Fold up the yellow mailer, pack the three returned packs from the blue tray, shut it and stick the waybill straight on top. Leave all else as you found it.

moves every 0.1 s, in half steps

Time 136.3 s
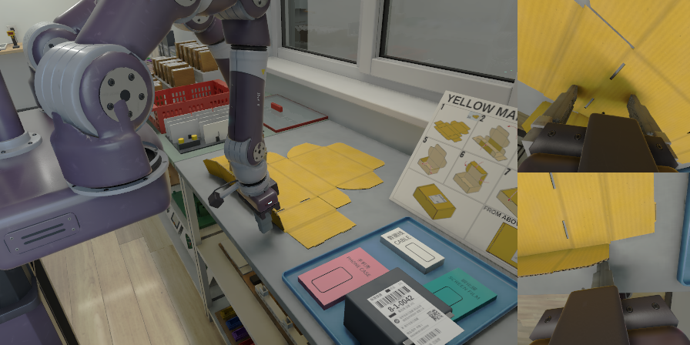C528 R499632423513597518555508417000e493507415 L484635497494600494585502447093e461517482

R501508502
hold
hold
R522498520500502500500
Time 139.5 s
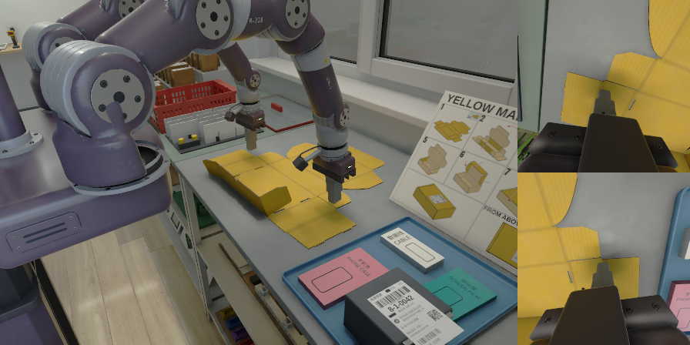C528 R544627444508599506559500420000e508514411 L488627527498600503562504422000e455519492

R548512500490496498500 L524510553507526496500
R535520500492498498500 L521522538508526494500
R520528501492498500500e511548507 L515532524505522495500
R508528500493498502500e510544511 L508528510502514499500
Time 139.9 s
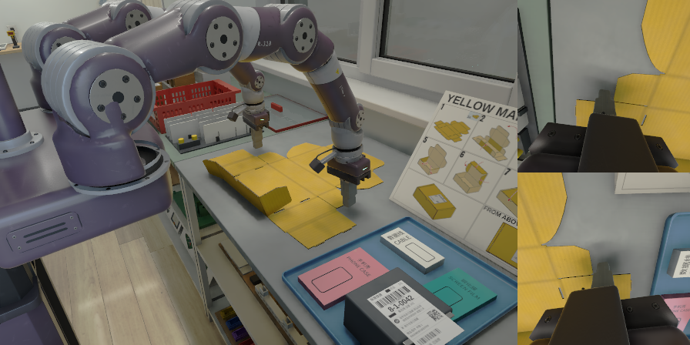C528 R551631444509600500561495421000e511524412 L492631536502600507548505413000e455529494

R500522500495498505500 L504520501499506504500
R498514500 L501514496
R498512500 L499512496
R498510500 L499510496
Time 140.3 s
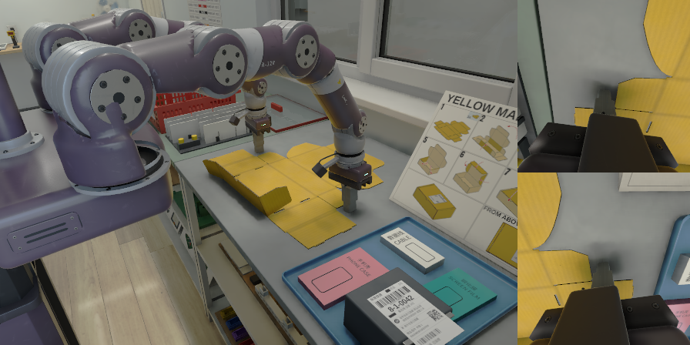C528 R552636444506600497562494422000e512529412 L493636536500600506544505410000e455535494

R498510500 L499508498
R498512500 L500506498
hold
hold
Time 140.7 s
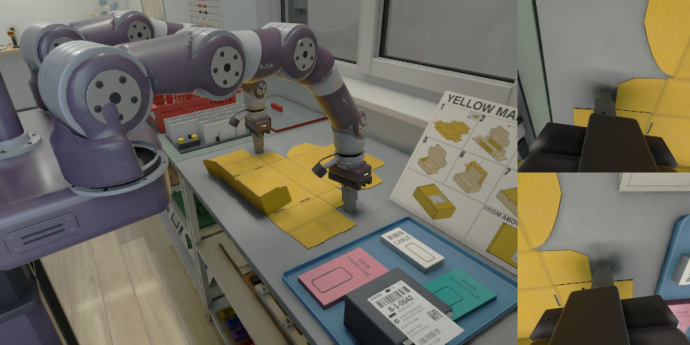C528 R552636444506600497562494422000e512530412 L493636536500600506544506411000e455536494

R494506507499502504500 L502502492497496503500
R491500512497504505500 L503500486497494505500
R490500514 L506498485
R491500510 L503500486
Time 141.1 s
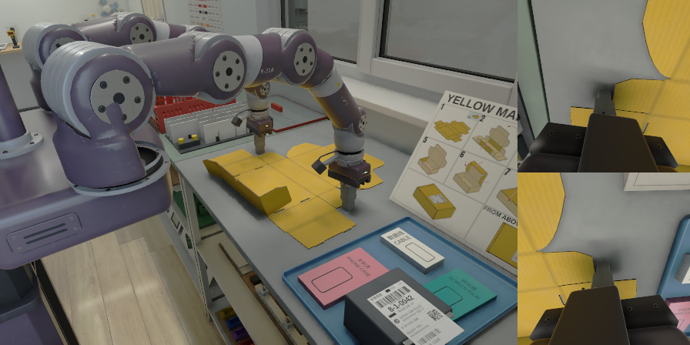C528 R551636446503600495561494421000e511532413 L494637535497600505546505412000e456537493

R492500506502500500500 L503500488
R493500504 L502500490
R495500503 L502500492
R497498503502500499500 L502498492500500498500
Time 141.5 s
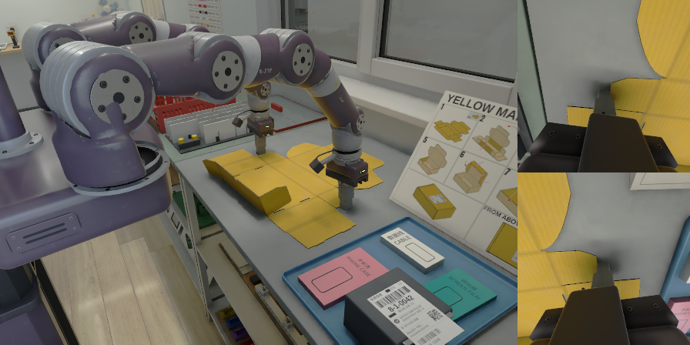C528 R550636447503600495561494421000e510533414 L494637534497600505546506412000e457536492

R497492503509500490500 L504492493505500487500
R497484503519502480500 L502484492510498476500
R493486502523512483500 L500486492506488475500
R491490502522522495500 L498492491497478479500
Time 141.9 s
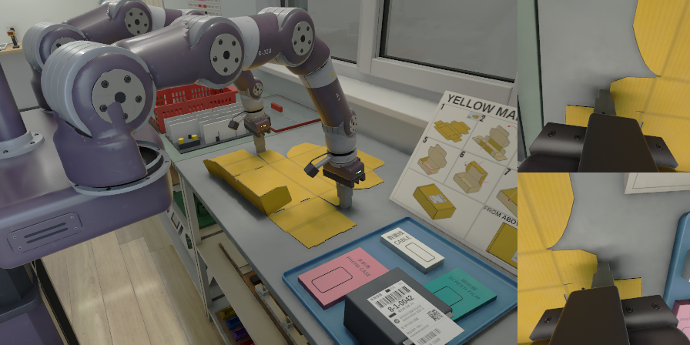C528 R550634448514599505557496418000e510523414 L495635533510599510551504414000e455527493

R493488502523520508500 L498490491482480483500
R495480505524512518500 L500480492471488484500
R494472509525504525500 L505472489468496488500
R490466514523498524500 L509466482469502490500
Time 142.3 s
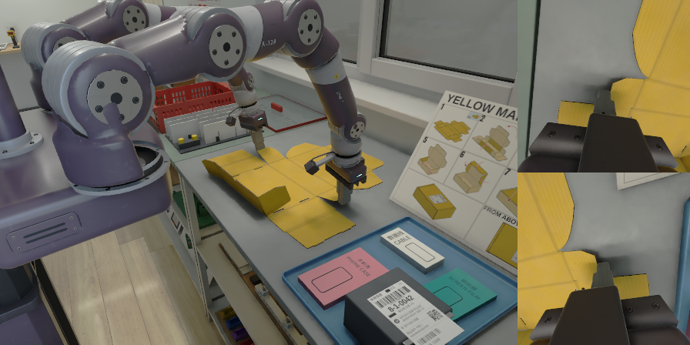C528 R549631448506598518548513413000e514519409 L495632532519598497559486420000e451526497

R483458527518498517500 L516460469476502490500
R474456539514496512500 L526458455484504492500
R462468554509490506500 L535470441493510496500
R459484564502484500500 L543484436500516498500
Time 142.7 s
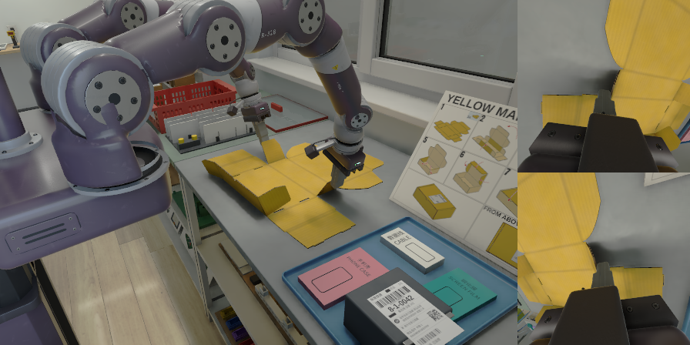C528 R544622457494595530550529418000e513515409 L500623524525595482554471421000e452522496

R459498566500488498500 L543498435500512498500
R458512562 L539510434
R462528552 L533524442
R469540542 L526538453
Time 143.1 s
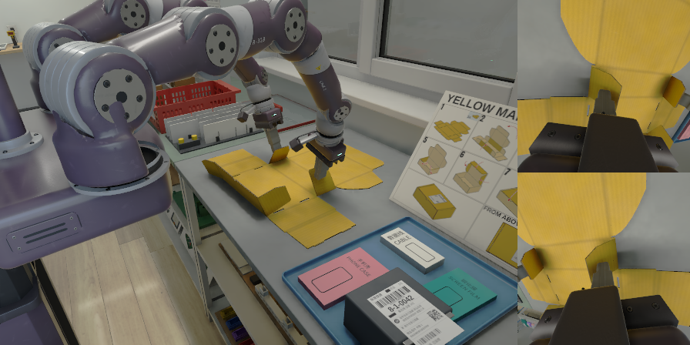C528 R535625470493595529554529421000e506521417 L509626510524595481549471418000e458522489

R481544528 L518544467
R487542517 L512542478
R494524507 L505524489
R493502502 L501502494502500500510
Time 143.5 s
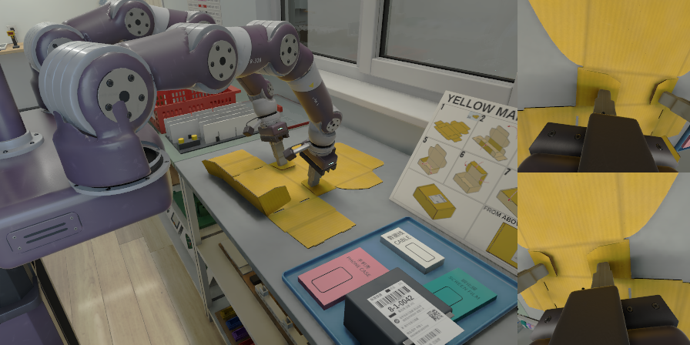C528 R532633475493595530554529421000e504530420 L512634506524595480549471418000e460529487

R482466508500500502500 L504458493512500503506
R466438514495500503500 L505418495521498505517
R438444509495500505500 L500402515525496508500
R412474497495500505500 L490414539524496510517
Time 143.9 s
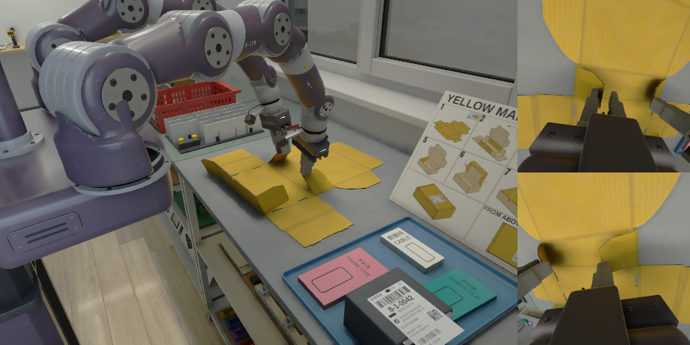C528 R525624477491596527554528420000e500520422 L513621507521598493551483416022e462514482

R405500493495500505500 L484446562526496511500
R409516494493500504500 L483474570525496508500
R426534498492500506500 L488492547515498506500
R446546501495500505500
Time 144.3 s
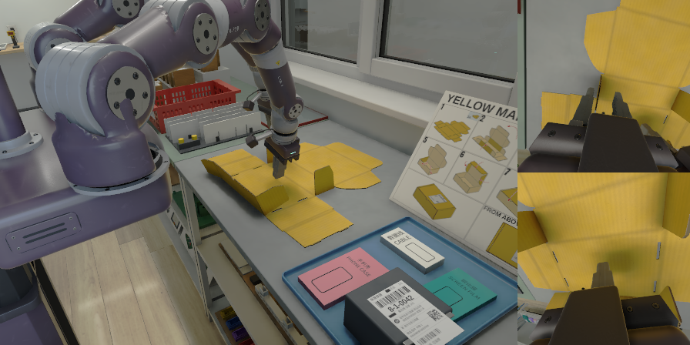C528 R506628477488597523553526419000e492517427 L510614518515599508554498416036e461509483

R469544499497500503500 L498496501504500501500
R490530498
R497520495
R497514495
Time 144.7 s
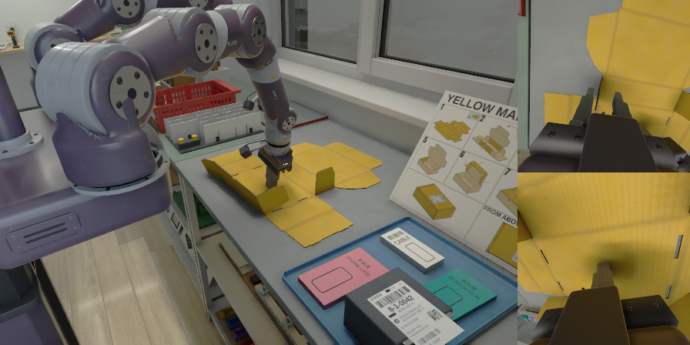C528 R502635477486597522552526419000e490523428 L510614519515598509554500416036e461509483

R497512495
R497512495
hold
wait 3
L499496498
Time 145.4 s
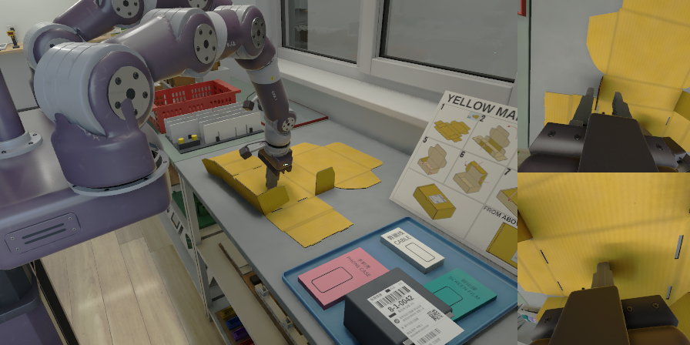C528 R502635477487597522552526419000e490523428 L510614519515598509554500416036e461509483

hold
hold
hold
L505534503
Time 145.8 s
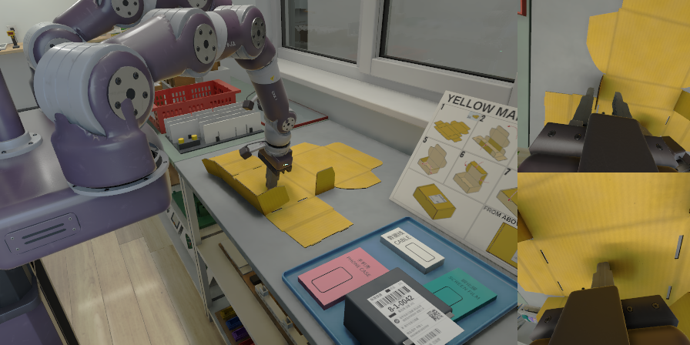C528 R502635477487597522552526419000e490523428 L510613519515598509554500416036e461509483

L509570506
L509586506
L509580506
L505550503
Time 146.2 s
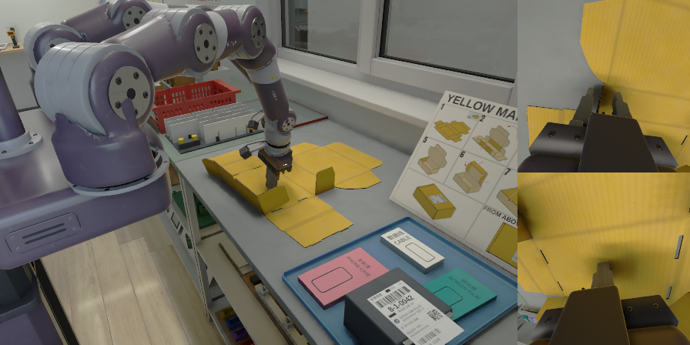C528 R502635477487597522552526419000e490523428 L512630520514599509554500416036e463525484

hold
hold
L498498500500500500470
hold
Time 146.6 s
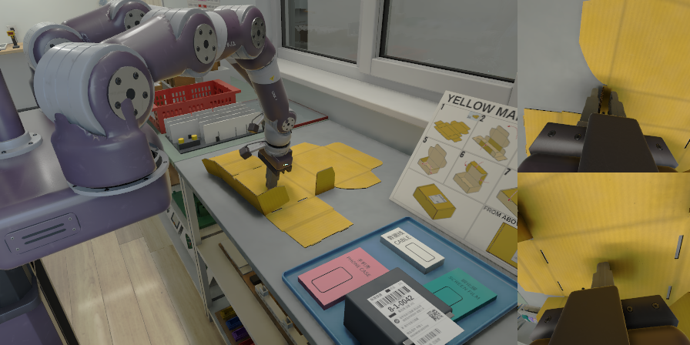C528 R502635477487597522552526419000e490523428 L512632521515598509554500416009e463527484

hold
L500500498
hold
L501500496500500500497
L499498496
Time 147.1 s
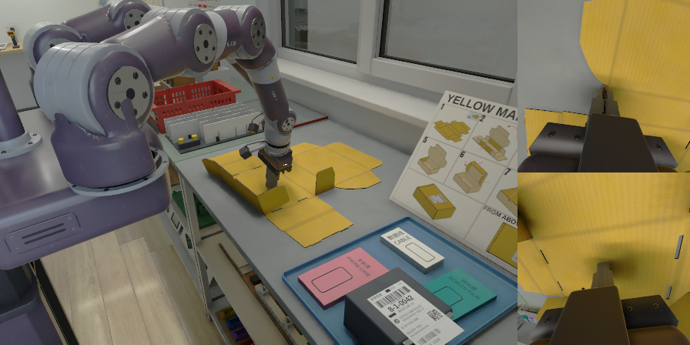C528 R502635477487597522552526419000e490523428 L512632521515598510554500416007e463528484

L494492492498500501500
L483486485497500503500
L472478479497500505500
L462476472494500507504
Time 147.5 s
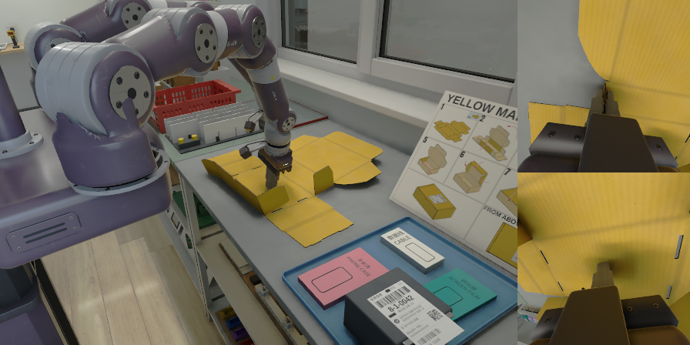C528 R502635477486597522552525419000e490523428 L509630519513599509554501416008e462523484

L455478466492500508500
L450484463491500510500
L446492460491502512500
L445504457493502513500
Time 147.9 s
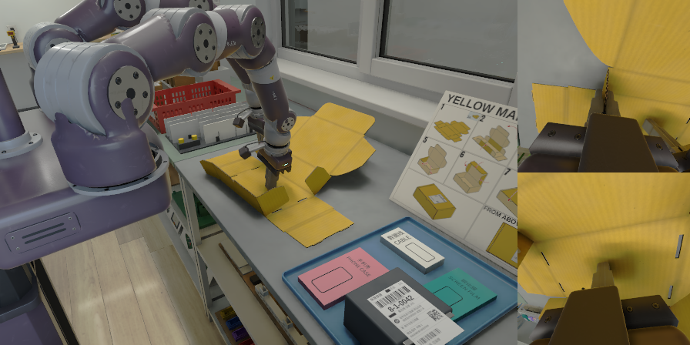C528 R502635477486597521552525419000e490523428 L498627512507600505554500416008e461515483

L446514460493502511500
L453522464494502509506
L458528469492502508504
L467530475494502509500
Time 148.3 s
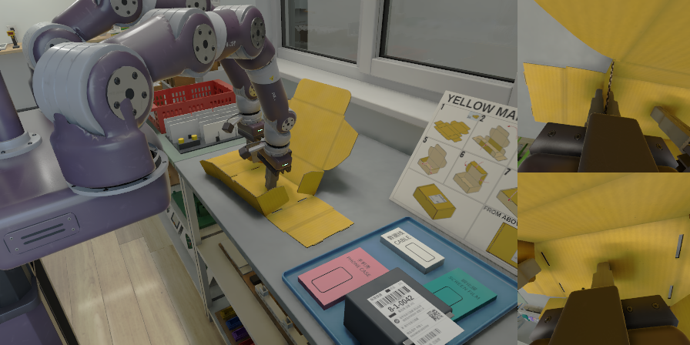C528 R502635477486597522552526419000e490524428 L489630507502600501555500416008e459513483

L476532480
L484532484
L490528489
L496524493
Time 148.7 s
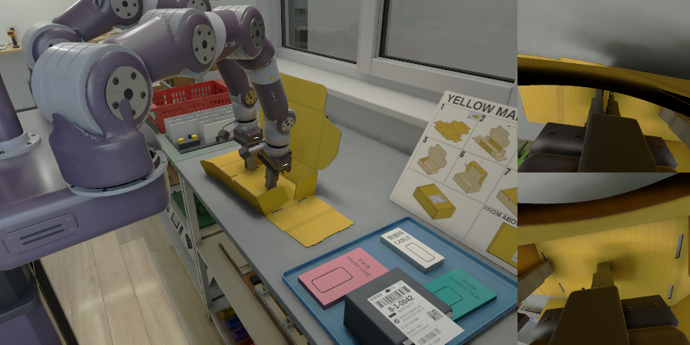C528 R502635477487597522552526419000e490524428 L486635505501600500555500416008e459516483

L499522496
L500520498
L502518499
hold
hold
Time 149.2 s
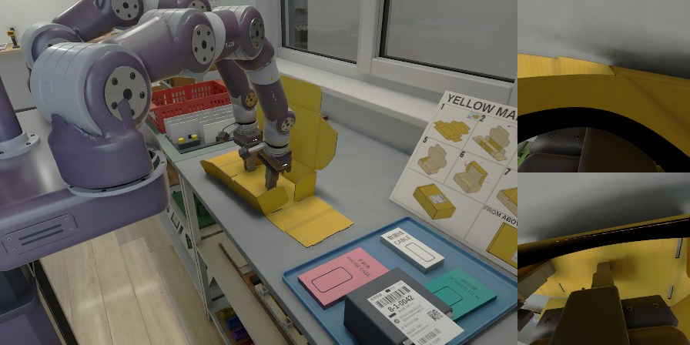C528 R502635477487597522552526419000e490524428 L486636504500600500554500416008e460518484

R505470487500500502500 L502516499500502500490
R511426474501500502500
R516400471
R515400467501500502500
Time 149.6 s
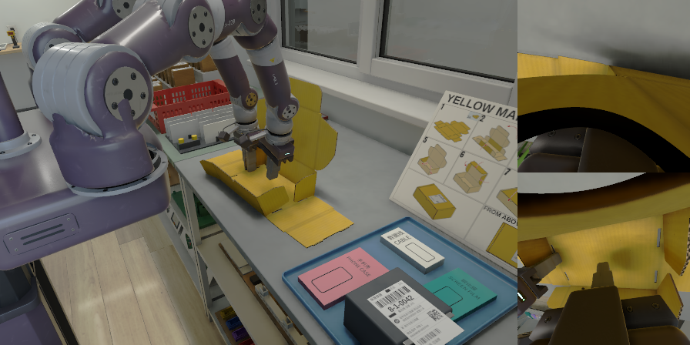C528 R503625474486596523552527419000e492511425 L486636504500600500554500416007e460518484

R524412452
R532434436500498502500
R543466420501498502500
R551488410
